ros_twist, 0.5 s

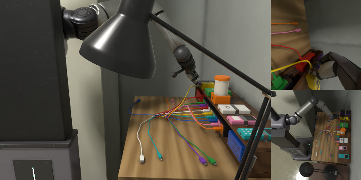R 251 -645 113, -10 -58 -81, 99 -5 -9, 0, tips 15 32 105, 14 47 105, 6 38 52, -9 37 47. Base. Camera -808 -350 392, 96 1 -28, 0 -100 -1

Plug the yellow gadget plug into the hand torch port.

twist: {linear: {x: 0.002, y: 0.007, z: -0.001}, angular: {x: 0.01, y: -0.04, z: 0.00}}
gripper: {position: 0.000}
thumb: {thumb_x: -0.002, thumb_y: -0.013, thumb_z: 0.010}
index: {index_x: -0.004, index_y: 0.012, index_z: 0.012}
middle: {middle_x: 0.000, middle_y: 0.000, middle_z: 0.000}
ring: {ring_x: 0.000, ring_y: 0.000, ring_z: 0.000}
cmd_vel: {linear: {x: 0.000, y: 0.000}, angular: {z: 0.000}}
